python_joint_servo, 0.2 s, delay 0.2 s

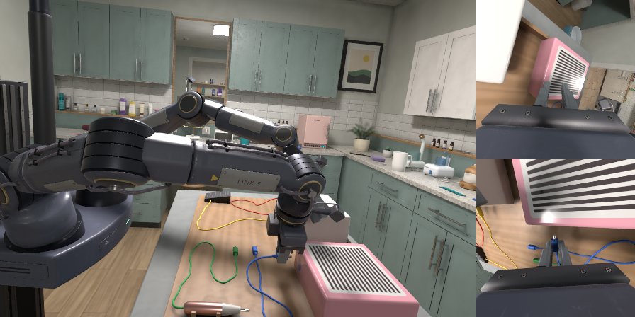R joints 26 63 50 57 -41 77 11, 623 -187 918, -2 40 -92, 6 -91 -40, 12. L joints -20 68 3 41 8 45 34, 714 -118 990, 36 -57 -74, 23 -71 66, 24. Torso joints 509. Base. Camera 507 -807 1249, 0 98 -19, 100 1 8
right.servo_j([0.447, 1.092, 0.875, 0.993, -0.707, 1.341, 0.197])
right.gripper.move(0.012)
left.servo_j([-0.343, 1.188, 0.046, 0.712, 0.134, 0.791, 0.587])
left.gripper.move(0.024)
torso.move(0.509)
base.move(0.000, 0.000, 0.000)

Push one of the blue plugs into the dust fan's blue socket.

right.servo_j([0.443, 1.131, 0.860, 0.959, -0.710, 1.322, 0.180])
right.gripper.move(0.000)
left.servo_j([-0.383, 1.313, 0.043, 0.623, 0.151, 0.685, 0.649])
